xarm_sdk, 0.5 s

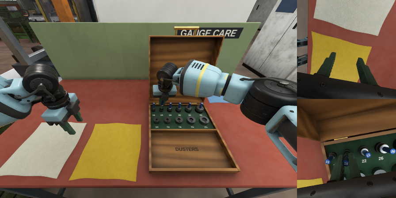R 631 -76 92, 21 1 -98, 5 -100 0, 12. L 436 292 148, -1 0 -100, 100 0 -1, 51. Base. Head 0 41. Camera 175 0 517, 75 0 -66, 0 -100 0
right.set_servo_cartesian([630.6, -76.0, 92.3, 179.7, -12.4, 2.8])
right.set_gripper_position(91)
left.set_servo_cartesian([435.6, 292.2, 148.5, -179.7, 0.2, 90.2])
left.set_gripper_position(394)
base.move(0.0, 0.0, 0.0)
head.move(0.1, 41.3)

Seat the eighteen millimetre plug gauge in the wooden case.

right.set_servo_cartesian([631.5, -75.8, 81.4, 179.7, -12.4, 2.8])
right.set_gripper_position(0)
base.move(0.1, -0.1, 0.0)
